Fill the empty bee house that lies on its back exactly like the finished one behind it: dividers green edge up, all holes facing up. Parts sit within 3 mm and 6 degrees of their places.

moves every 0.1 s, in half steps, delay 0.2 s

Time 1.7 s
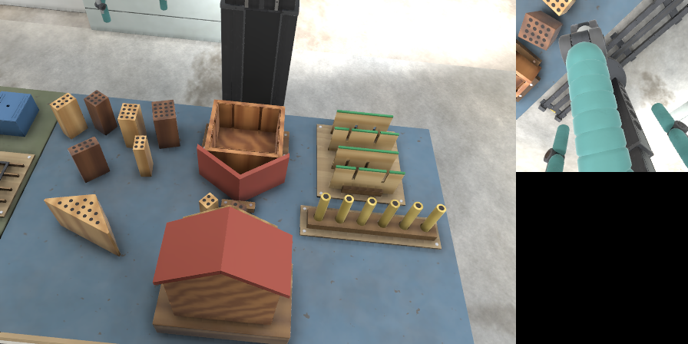C554 R438639458499600500400499507128e464535501

hold
R508500499500498500500
R517502495500494500460
R545508488500486500460
R578514478500476500460
R601522471500468500460
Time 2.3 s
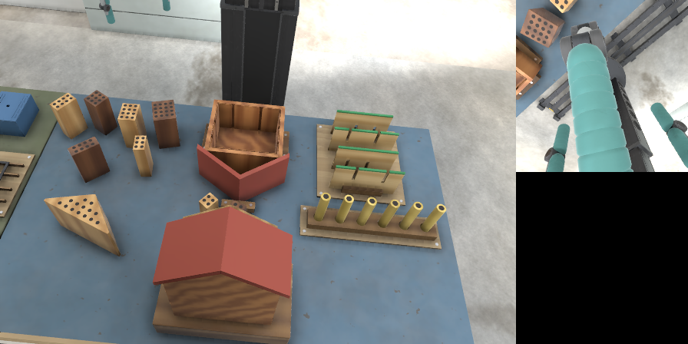C554 R440639457499600500400499504124e464535501

R608530468500464500460
R611536469502464499460
R611540469502466499460
R611542469499466498460
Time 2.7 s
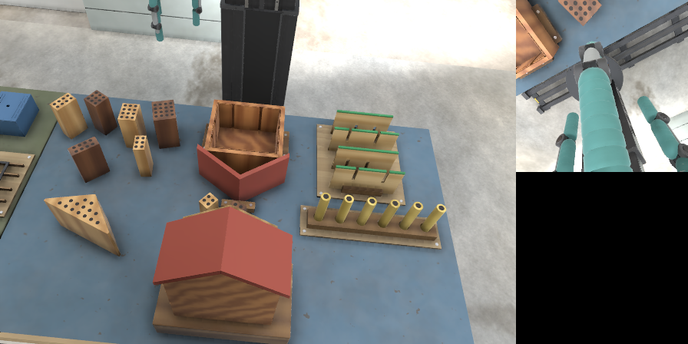C554 R463645451499600500402499479090e471534497

R611542471499464498460
R611542471499464498500
R610544467499464498500
R612544466499464498500
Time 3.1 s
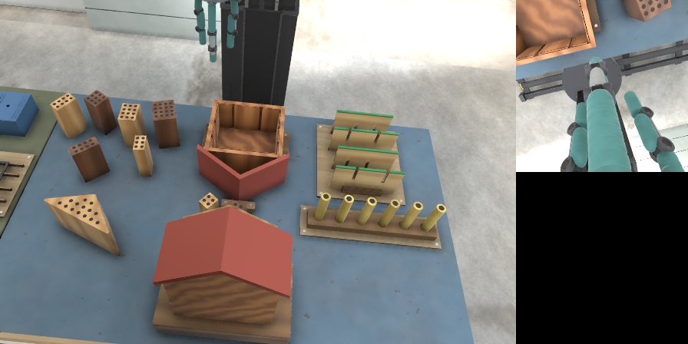C554 R488655444498600500412499453053e482536484

R612542466499464498500
R611542469499464498500
R611544469501464497500e574540449
R612544466500464496500e577546450
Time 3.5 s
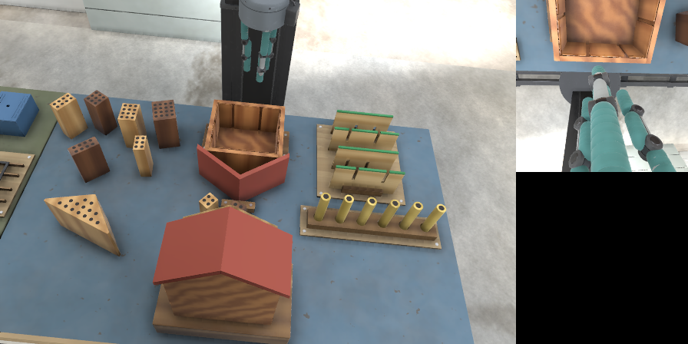C554 R513664438498600500428499431036e498541469

R609542465498466496500
R613542464497464499500
R613544465499464498500
R612542466499464498500
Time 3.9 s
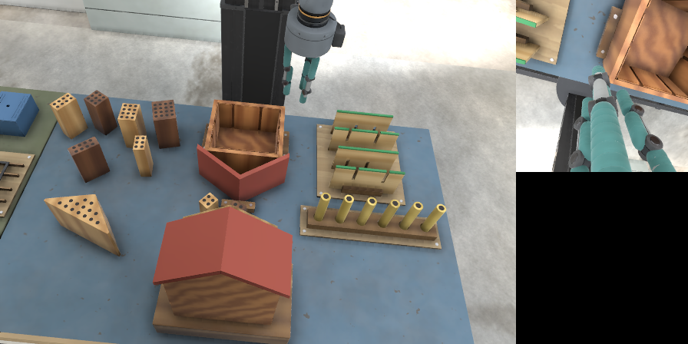C554 R537674431499600501449500414036e517550458

R609538465499464498500
R607532466498466496500
R603524467498468496500
R581514475497474499500
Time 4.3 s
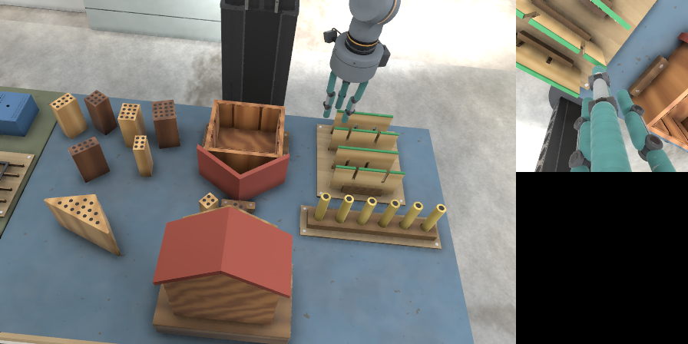C554 R563683424499600501475501403036e537561450

R548506484497484499500
R520502491497492497500
hold
R500500500499500498500
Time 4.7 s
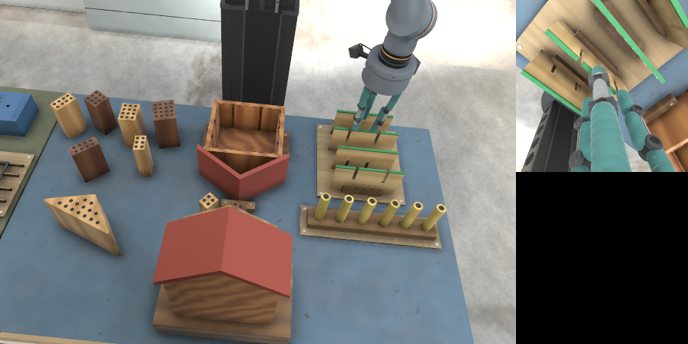C554 R578686420499600501491500400036e549569447

hold
hold
R501506497
R502514495
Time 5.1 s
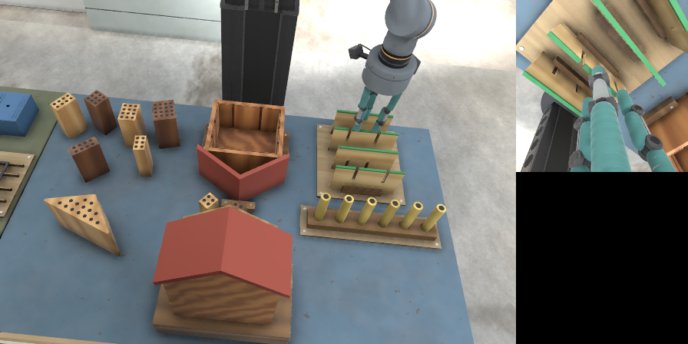C554 R578686420500600500492500400036e549569447

R503526492
R504536494
R501534497
R500526500499500498464
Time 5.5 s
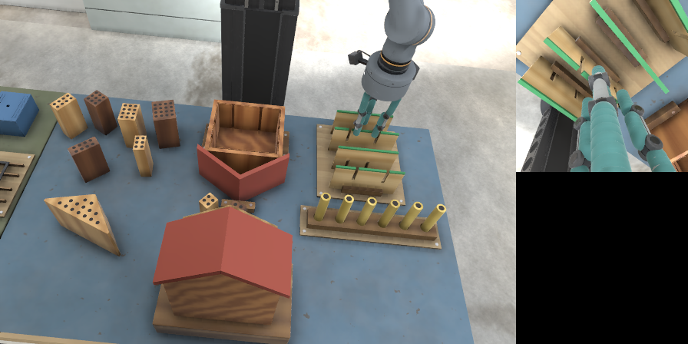C554 R578690419500600500492500400036e551571446

R500516500
R500508500
hold
R500502500
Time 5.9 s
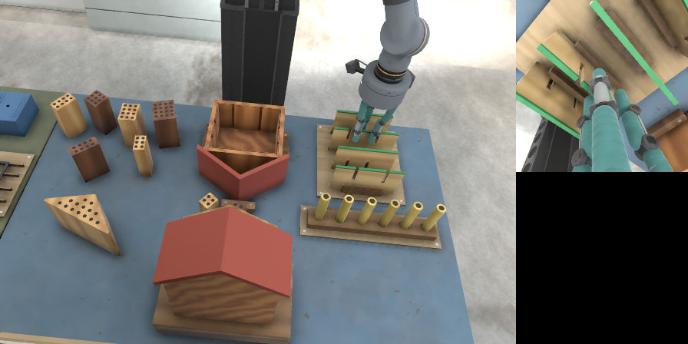C554 R579695419500600500492500400025e552576445

hold
hold
R500498500
R500488500
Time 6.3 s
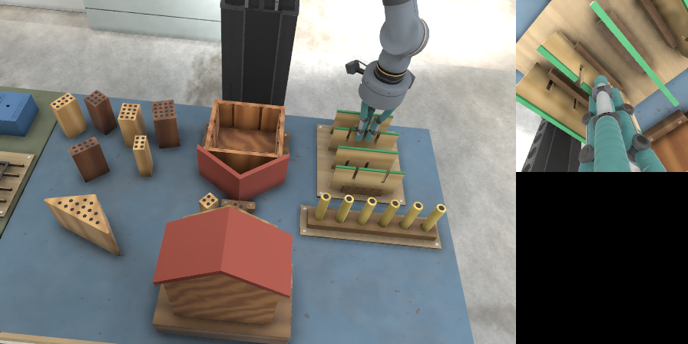C554 R579696419501600500492500400011e552576445

R497472499
R490442498
R477418497
R446408495
